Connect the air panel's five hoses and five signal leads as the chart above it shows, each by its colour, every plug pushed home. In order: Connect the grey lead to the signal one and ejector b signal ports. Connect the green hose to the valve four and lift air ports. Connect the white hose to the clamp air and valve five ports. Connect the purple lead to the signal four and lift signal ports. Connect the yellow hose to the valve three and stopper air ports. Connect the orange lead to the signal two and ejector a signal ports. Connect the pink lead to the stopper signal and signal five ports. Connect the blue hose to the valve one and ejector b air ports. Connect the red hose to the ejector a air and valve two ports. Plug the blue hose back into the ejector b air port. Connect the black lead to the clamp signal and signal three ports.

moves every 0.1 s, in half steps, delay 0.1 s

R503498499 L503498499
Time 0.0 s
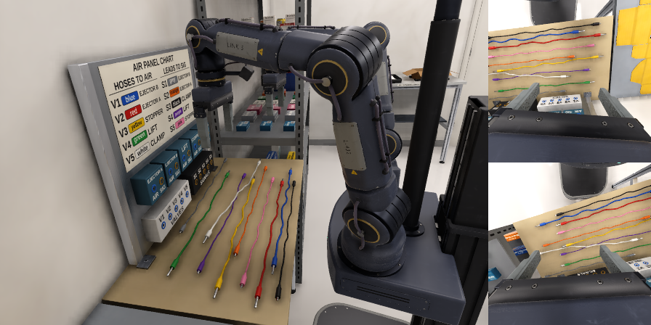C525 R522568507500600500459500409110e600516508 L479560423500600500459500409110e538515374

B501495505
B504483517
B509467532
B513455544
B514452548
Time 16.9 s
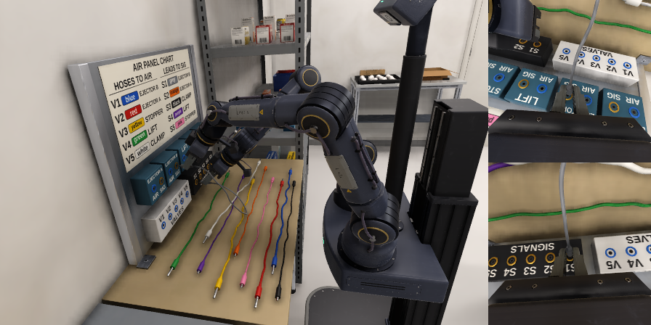C525 R452628495431571516478500402012e550546521 L445596464440575527478518404012e537540395

hold
R502498501 L503498502
R503498502
hold
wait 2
R492498502 L493496503
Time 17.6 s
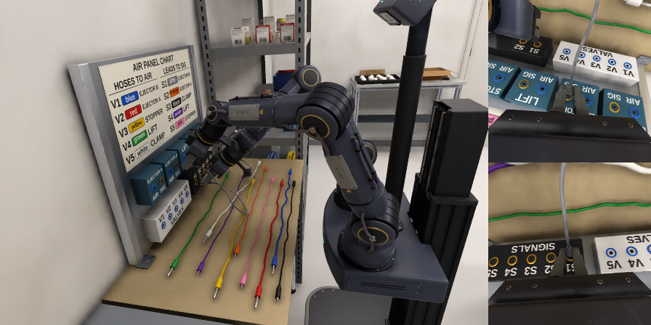C525 R452628495431571516478500403012e550546521 L446596464440575527478518404012e537540395

R482498505 L483496504
R477498507 L478498505
R478496505 L478498505
R477494507500500500500 L476496504
R474494507 L473496504
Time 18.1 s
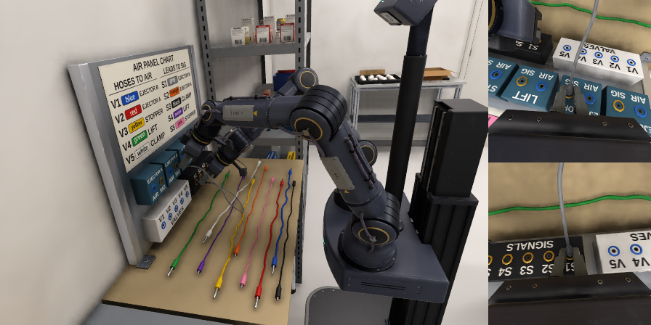C525 R448628496432572515478500403012e547548521 L442595465442577527478517404012e533542397

R477496507 L475496506
hold
R485496505
hold
R488496504 L485496502
R496496502 L494496501
R504498500 L504498498
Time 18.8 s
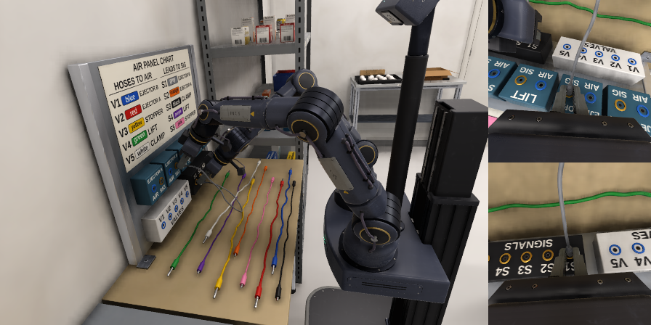C525 R447628496433572515478500402011e546549521 L441596465442577527478517404012e532542398

R504498500 L506498499
R504498500
hold
hold
hold
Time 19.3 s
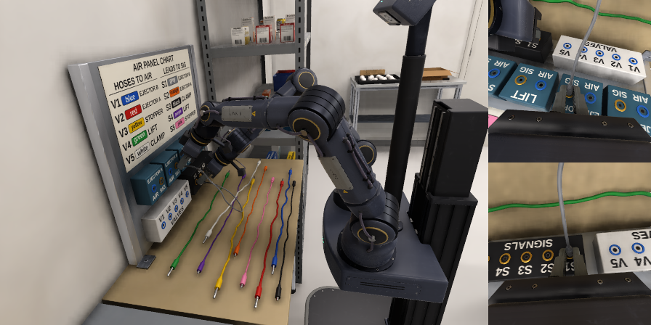C525 R447628496431571515478500402011e547548521 L441596465440575527478518404012e533541397

R504498500500500500511 L506496499500500500511
hold
R504498500
L506496499
hold
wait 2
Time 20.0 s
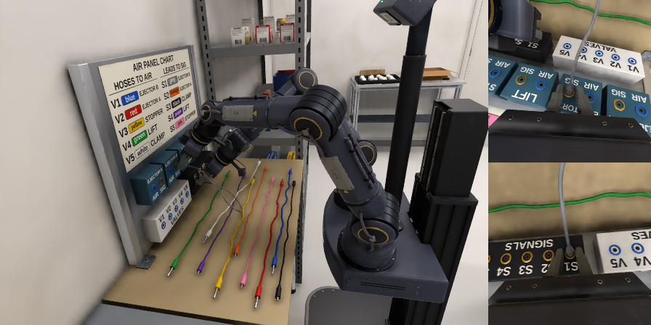C525 R448628497431571515478500402022e548548521 L441595465440575528478518404023e534541397

hold
hold
R518482497500502500500 L516480494499498502500
R534464495500506500500 L530464483499494502500
R543452504500518500500 L530460464497484501500
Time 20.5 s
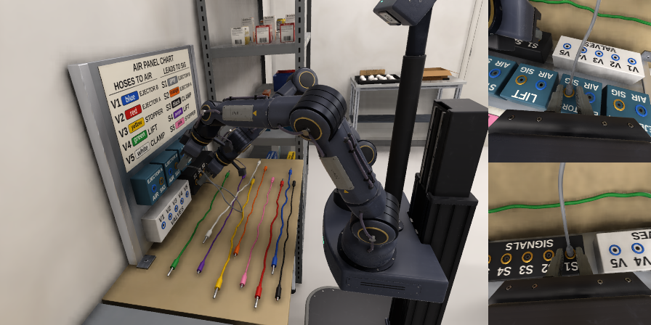C525 R448627496431571516478500403022e549547521 L442594465440575527479517404023e535541397

R540456519499530497500 L516472449496472500500
R532464535499536497500 L500490436496466500500
R529472544499538497500 L494506432496466500500
R525480549499538497500 L492520431493464500500
R524488551499538497507 L492528431493464500507e494500501
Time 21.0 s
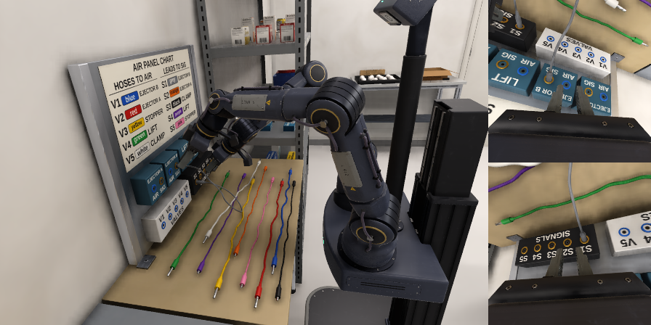C525 R458617502439572532453500412022e556542520 L445589451436576510502515401023e542538395

R522496552499536497500 L493536436494466501500
R521502549499536497500 L493542436494466501500
R521506553499536497500 L494544439494464501500
R519506552498538499500 L493546441493464500500
R516508553498538499500 L493546444493466500500
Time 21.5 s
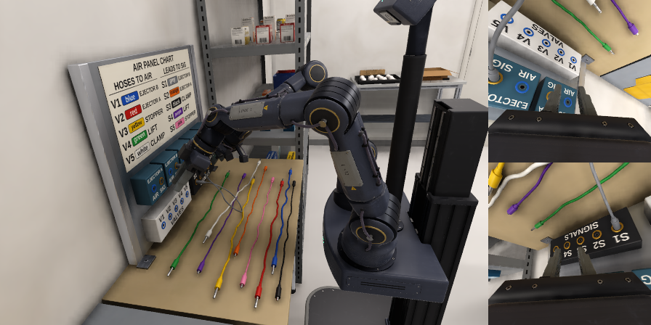C525 R463616516455574550426500432029e555542519 L442600433436576484534509406030e540538396

R516510553498536499500e480514506 L493550444494466501500
R515512555498536499500 L495552445494464501500
R512514552498536499500 L499552450492466502500
R510518547498536499500 L502552456492466502500
R509524541498536499500 L502554459493466500500
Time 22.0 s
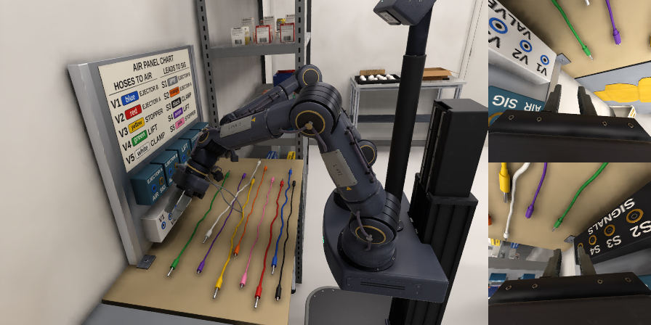C525 R467619530475576560408500461029e550545519 L440613419445573461562505422030e533541402

R506526532498532499500 L502550471493470500500
R505528522500526500500 L501544479494476498500
R505526515500520500500 L501534487496480500500
R504520509499514502500 L503524492498486499500
R503512502499508502500 L502512497
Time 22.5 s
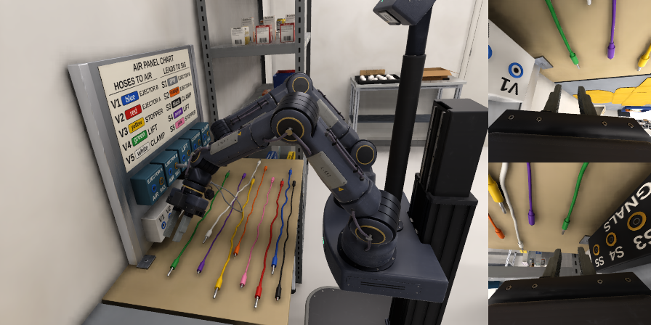C525 R468627538492576564401500487029e543551518 L440626411458571444580500440030e524547410

R503504499 L501504498500498500500
hold
hold
R503516507500496500500 L500514496500498500500
R503534514500492500500 L499532490
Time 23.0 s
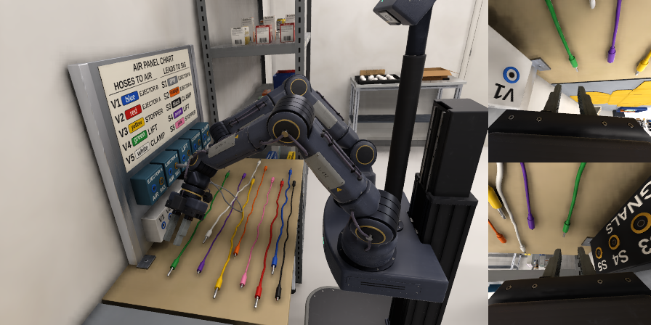C525 R468629539494577564400500491029e542552518 L440628411460571442582500443030e522548411

R503546514501492498500 L499546490500498500500
R504546509500494500500 L500548493500498500500
R504546505500496500500 L500546496
R503540502 L499538497e478520505
R500532500 L501532498e482518503
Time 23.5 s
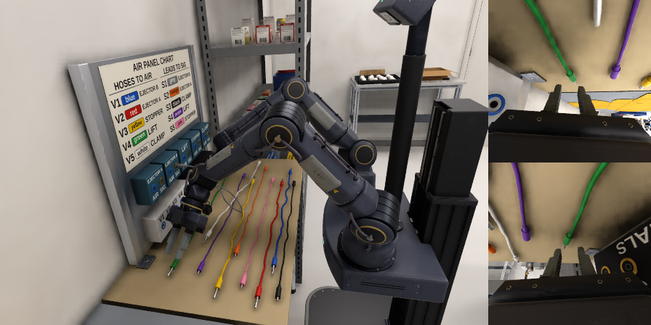C525 R469640541491576564401500485029e540554519 L439640409461571441583500444030e518552413

R500524500 L503526499e485514505
R503514499 L503512499e492508505
L503502499e496504502
Le497504501
R502498501500498500470 L502498501500500500470
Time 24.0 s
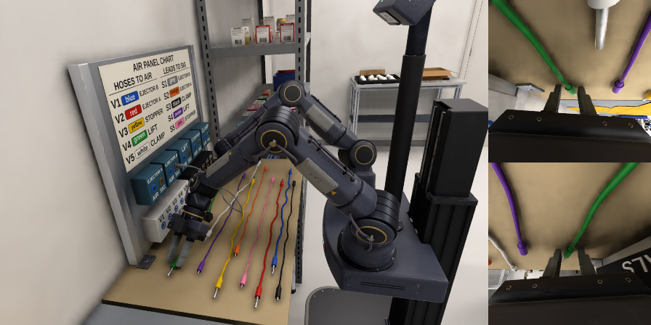C525 R469645541491576564401500485029e537556519 L439645408461571441583500444030e515554414

hold
hold
hold
hold
hold
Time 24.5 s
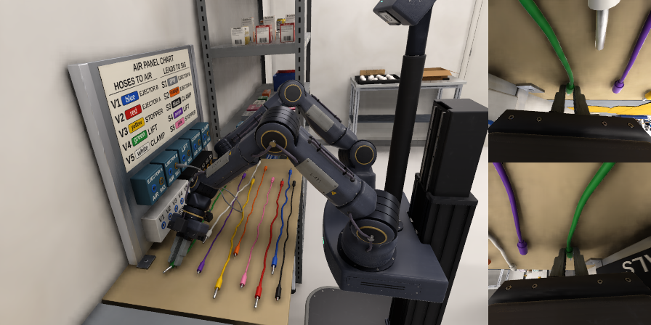C525 R469645541490576564401501484012e538556519 L439645409461571441583500444013e515554414

hold
hold
R501474498 L503474499501502503500
R502448497500494500500 L504450500501506503500
R507428485500482500500 L511436509505516503500
R509424470500472500500 L519436519510528506500
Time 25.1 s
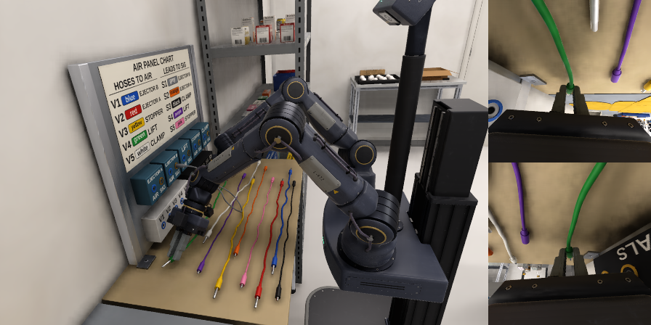C525 R469636540487577563402501479012e543552520 L440637409457571445580502440012e521549410

R513422454500466500500e555458511 L528436530513534506500
R517424444502466501500e556462509 L535440539514534504500
R518424438502466501500 L538440545515536502500
R516426437500468500500 L536444547515536502500
R515426436500466500500 L533446552515534502500
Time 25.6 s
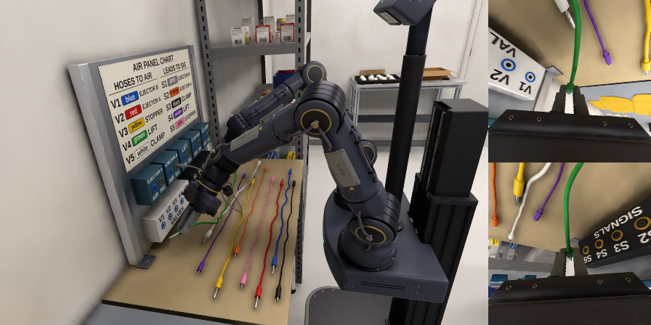C525 R472618527469576557412500452012e555543521 L447622418441574469559513420012e536540400

R511428438500466500500 L528450556512534503500
R506430435500466500500 L523454564512536503500
R501436432500466500500 L514462571514536504500
R494450427500466500500 L502476575514536504500
R486460422500464500500 L496490578513536506500
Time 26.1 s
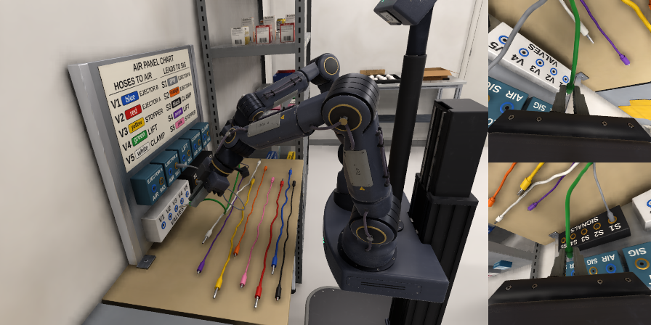C525 R473600509453576545431501427012e566537522 L453611435433574498530525408012e548536391

R477468417500464500500 L494508577513536506500
R469476414497464501500 L497526572513534509500
R461484416498466499500 L502544563513534509500
R453490421498468499500 L508554555513534509500
R454498435498470499500 L505554541513528506500
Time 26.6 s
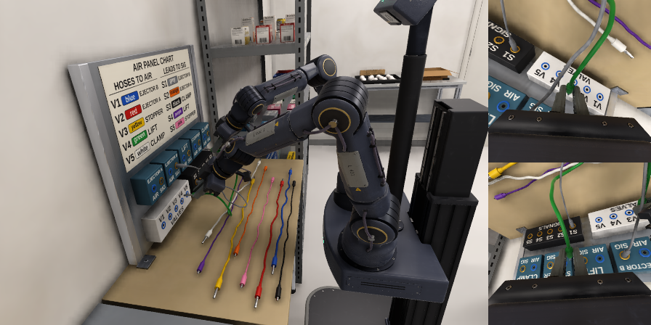C525 R465594487442577527459501409012e563538518 L452617454433568529497537407012e543537393

R456504453499474502500 L501548532511522505500
R461508473499480502500 L496540526508518503500e481502559
R468510487500484500500 L489528521504514500500e482504555
R482506498500490500500 L488512511
L496502502502502501500
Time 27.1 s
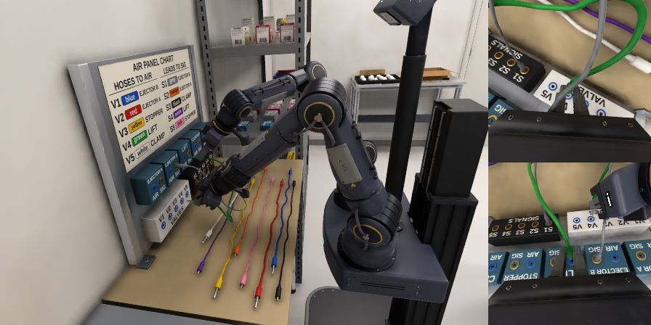C525 R454596478438577515477501403012e554543515 L450628461438564545480543412012e538539404

hold
hold
R489500502499500502500 L488498504
R477498507 L475498506e483508515
R471498508 L470500507e486508529
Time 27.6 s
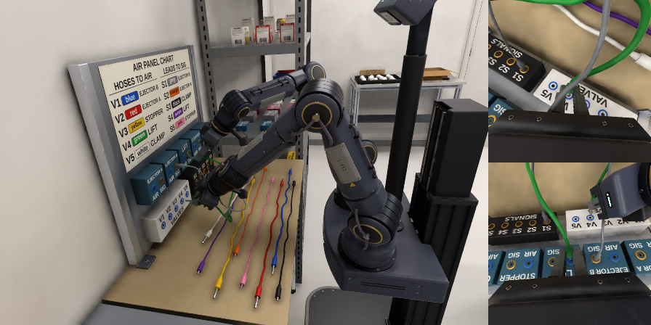C525 R452596478437577514478500402012e553543515 L448628462438563546480544412012e536539405

R474498507 L473498509e487506535
R471496508 L471496508e487508535
R471496508 L469494508e487508532
R467496510 L466494509e486510529
R465496511 L469494508e487510525
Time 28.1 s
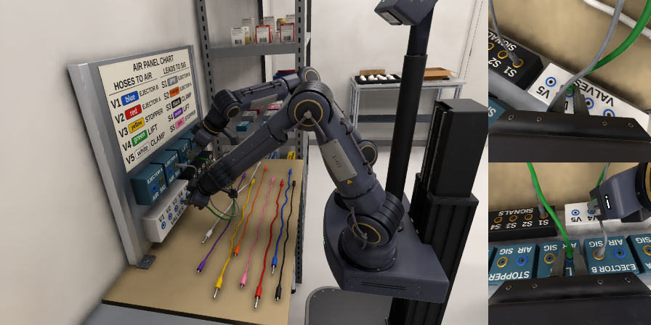C525 R446596479439578514478500402012e547547513 L441628463439564546480544412012e533541415

R463496510 L469494508501498503500e489508514
hold
hold
hold
R489496502 L489494502
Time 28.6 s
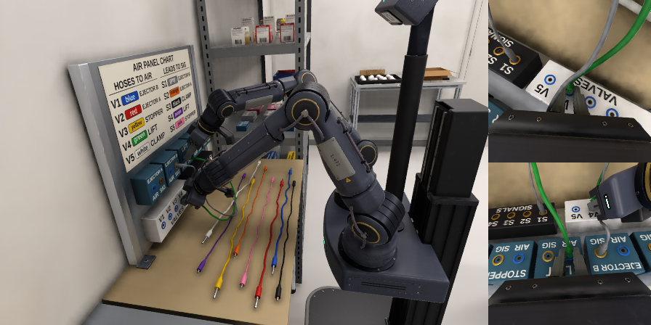C525 R443596480439578514478500402012e545549513 L439628464439565545481543412012e532542417

R496498502 L496496502
R503498499 L503498499
R504498500 L506498499
R504498500
hold
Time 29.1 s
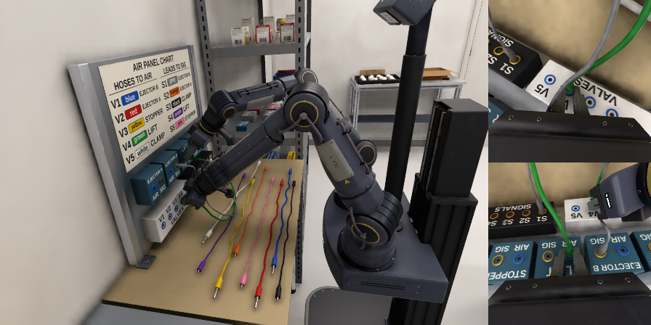C525 R443596480438577514478500402012e546547513 L439628464438564546480544412012e532542414

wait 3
R507498500
hold
hold
R507496500500500500511 L506498499500500500511
hold
